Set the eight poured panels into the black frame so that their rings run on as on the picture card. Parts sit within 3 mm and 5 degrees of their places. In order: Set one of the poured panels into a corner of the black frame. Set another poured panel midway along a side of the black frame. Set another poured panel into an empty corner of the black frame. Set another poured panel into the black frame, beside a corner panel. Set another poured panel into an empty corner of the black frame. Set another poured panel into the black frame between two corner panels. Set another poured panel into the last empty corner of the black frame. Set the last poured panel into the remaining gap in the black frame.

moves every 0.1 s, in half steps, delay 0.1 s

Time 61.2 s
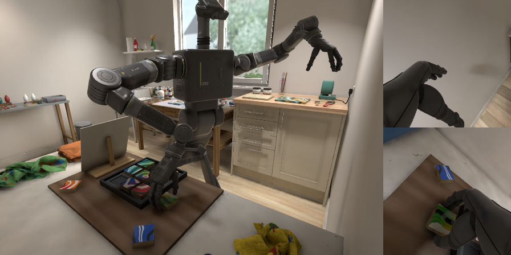C518 R476605391500600500437500422063t515508624i524586625m507586626r490540566l478539559e426515418 L647507485500600499452501588096t515512623i521394624m504394625r487393622l472396602e637486580

Rt500504500i500495500m500495500
Rt500504500
Rt500505500i499497500m500497499
Rt501519498i499492499m500492498r500500498l501500498
Rt502530494i498486498m499486496r500500497
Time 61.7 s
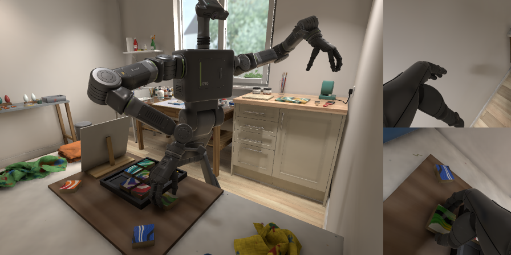C518 R476605391500600500437500423053t515512625i524580625m507580625r490540566l478539559e426515418 L647507485500600499452501588096t515512623i521394624m504394625r487393622l472396602e637486580

R498488499t502527494i499487498m499487497l501501497
R498476499t501524495r500500497
R500460500t501519497i500489499m500489498r500500497l501500498
R501452503500504500500t500514498i500491499m500492498l500500498
R497454510500518500500t500511499i500493500m500494499r500500497l500500498
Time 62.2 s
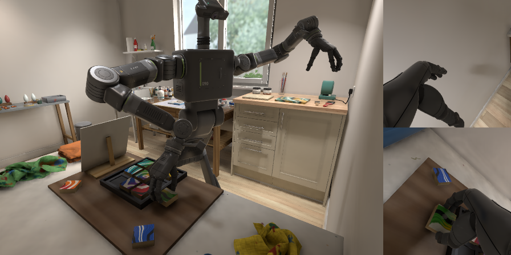C518 R476600391500600500437500423051t515514624i524580625m506580625r490540561l479540555e425513419 L647507485500600499452501588096t515512623i521394624m504394625r487393622l472396602e637486580

R494466519500532500500t500508500i499495500m500495500l500500498
R491480529500550500500t500507500i499496500m500496500r500501497l500501498
R489494536500564500500t500506500i500497500m500497500r500501499
R487500540500574500500t501507499r500502499
R487500540502576501500t501511499i500495500m500495499e518508489
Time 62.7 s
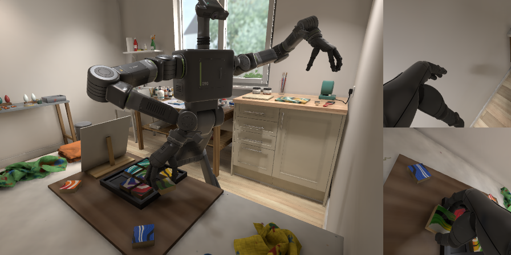C518 R473594398500600500412500453052t515512625i524579626m506580626r490541558l479541553e425512418 L647507485500600499452501588096t515512623i521394624m504394625r487393622l472396602e637486580

R487498542502578501500t501512498i499494499r500501499l500500499
R485498541500576500500m500494499r499501498l500501499
R484500543500578500500t500511499
R484500543502576501500t500510500i500495500m500495499
R487500542502578501500t500509500
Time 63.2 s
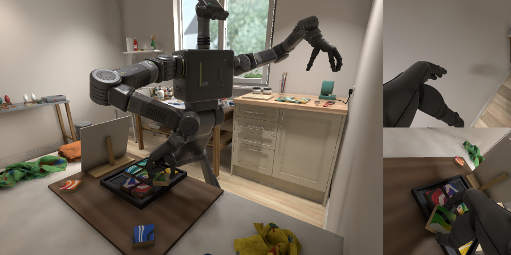C518 R470594408500600500402500518052t515513624i524579625m507579626r490542556l478542551e427515417 L647507485500600499452501588096t515512623i521394624m504394625r487393622l472396602e637486580

R487500542500576500500i500496500m500496499
R485500541500576500500t501509499
R485498541500576500500
R485498541500578500500t501510499
R487498542501578498500
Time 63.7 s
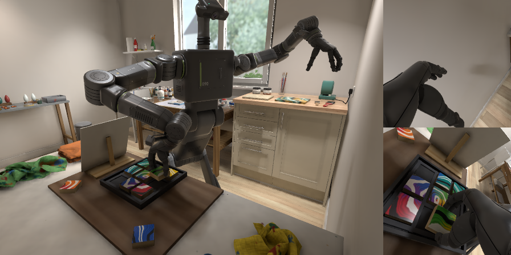C518 R466594419500600500434500575052t515512625i524579626m507580626r489542556l478542551e421516422 L647507485500600499452501588096t515512623i521394624m504394625r487393622l472396602e637486580

R486500544501576498500
R487500542500576500500
R484504543502576501500
R485506541501576498500
R487508542501576498500
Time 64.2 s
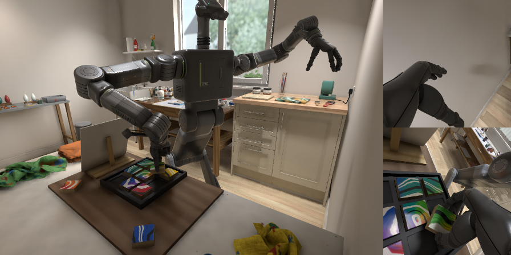C518 R463595430500600500496500600052t515513625i524579626m507580626r489542556l478542551e408512432 L647507485500600499452501588096t515512623i521394624m504394625r487393622l472396602e637486580

R487508540500576500500
R488508538502570501500
R490506532500558500500
R493502523501542498500
R496500513501526498500
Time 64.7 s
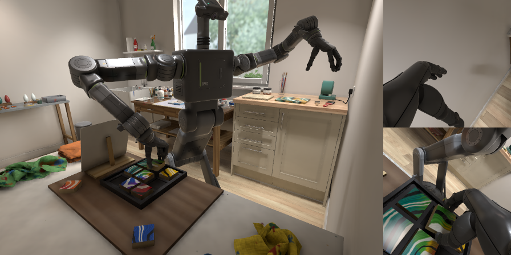C518 R460597439500600500549500587052t515513625i524579626m507580626r489542556l478542551e398504446 L647506485500600499452501588096t515512623i521394624m504394625r487393622l472396602e637486580

R498500506500514500500t501508499
R499500502500504500500
R501498498
hold
hold
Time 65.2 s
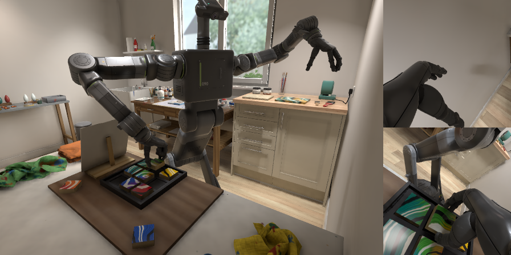C518 R459597441500600500560500580052t515512624i524579626m507579625r489542556l478542551e396501449 L647506485500600499452501588096t515512623i521394624m504394625r487393622l472396602e637486580

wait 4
R505508497
R508518496502502501500
R508522496
R505520497
R503518499
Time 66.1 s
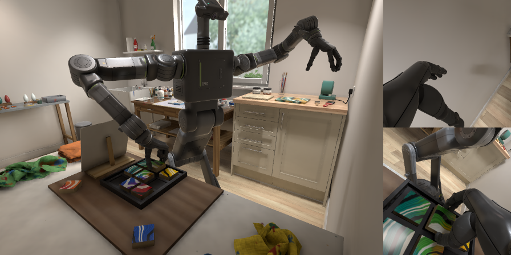C518 R460600441500600501560499580052t515512624i524579626m507579625r489542556l478542551e397503447 L647506485500600499452501588096t515512623i521394624m504394625r487393622l472396602e637486580

R501514498
R501510498
R501506498
R501504498
hold
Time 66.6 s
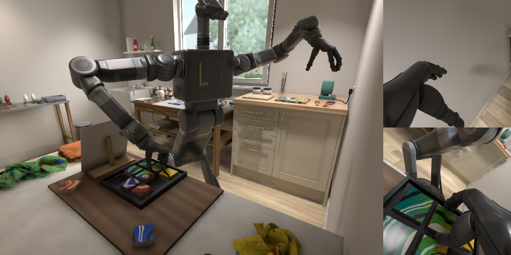C518 R460603441500600501560499580052t516512624i524579626m507579625r489542556l478542551e398505446 L647506485500600499452501588096t515512623i521394624m504394625r487393622l472396602e637486580

hold
R501502498t500507500i500497500m499497500
Rt500502500i500499500m500499500
Rt500499500i500501500m500501500
R501498498t500499500i500501500m500501500
R501490498t500498500i500502500m500502500
R501482498t500497500i500503500m500503500
R499470496501502498500t500497500
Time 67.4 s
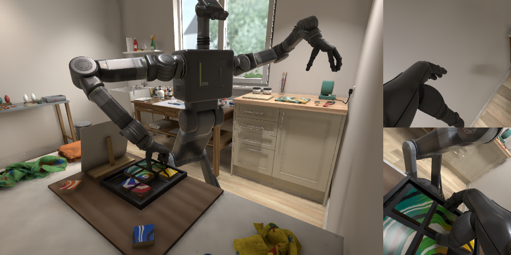C518 R460603441500600501560500580054t515511624i524580626m506580626r489542556l478542551e398505446 L647507485500600499452501588096t515512623i521394624m504394625r487393622l472396602e637486580

R501464490t500499500i500502500m500502500r500499501l500499501
R501464469500508500500r500499504
R503474444502514501500t500501500l500499503
R502486413502522501500r500499507l501498506
R504496388500528500500
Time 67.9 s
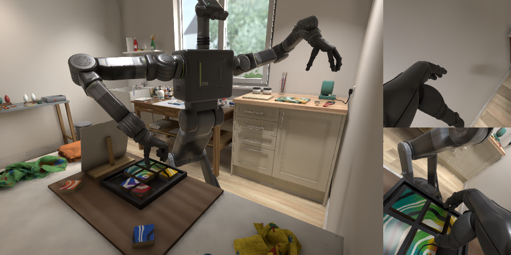C518 R460595435501600501565499576059t515509624i524583626m506584626r490541559l478541553e397502448 L647506485500600499452501588096t515512623i521394624m504394625r487393622l472396602e637486580

R504500373500532500500r500499505l500500503
R506500370500534500500l500500502
R506500370499532502500e532518451
R504500369497534501500e539518449
R504498369497534501500l501500501
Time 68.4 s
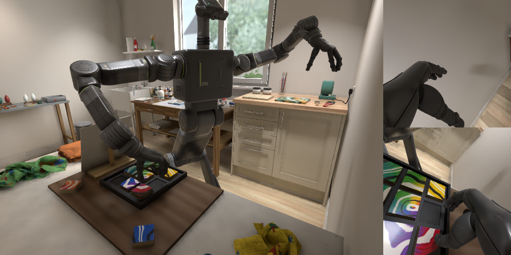C518 R462595408501600502581498559059t515510624i524583626m506584626r490540566l478540558e403508438 L647506485500600499452501588096t515512623i521394624m504394625r487393622l472396602e637486580

R503502371500534500500
R506504370499532502500
R504510373497532501500
R505512384497530501500
R502514402497526501500
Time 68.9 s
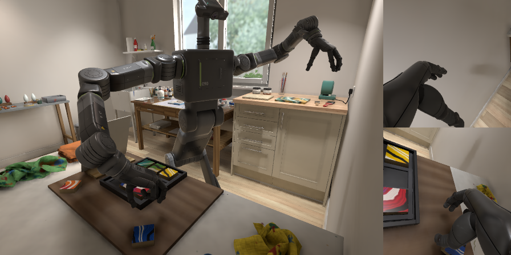C518 R463596372501600501595499531059t515510624i524583626m506584626r490540566l479539560e417515425 L647507485500600499452501588096t515512623i521394624m504394625r487393622l472396602e637486580

R501508429499520502500
R499506456499512502500
R500500479
R500500494498502499500
hold
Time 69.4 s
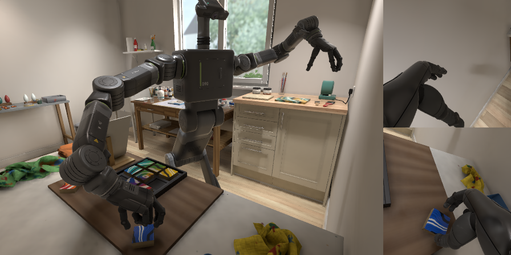C518 R464598356500600501599499516059t515510624i524583626m506584626r490540566l479539560e430520417 L647507484500600500452501588096t515512623i521394624m504394625r487393622l472396602e637486580

hold
hold
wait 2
R499498502
hold
hold
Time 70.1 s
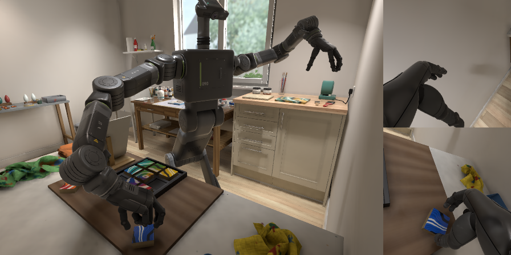C518 R464598356501600501599499516059t515510624i524583626m506584626r490540566l479539560e430520417 L647507484500600500452501588096t515512623i521394624m504394625r487393622l472396602e637486580

hold
R500510500499500502500t500498500i500503500m500503500
R501520498t500496500i500505500m500505500
R503530499499500502500
R503530499
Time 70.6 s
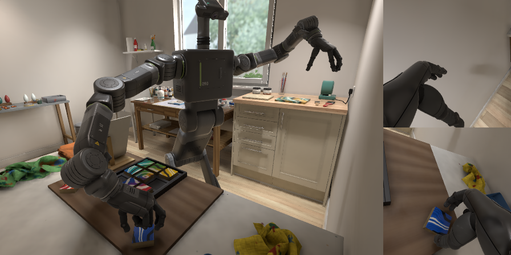C518 R464601356500600500599500516065t515507624i524587626m506587626r490540566l479539560e431521417 L647507485500600500452501588096t515512623i521394624m504394625r487393622l472396602e637486580

R501524498
R500516500t500499500
R500506500
hold
hold
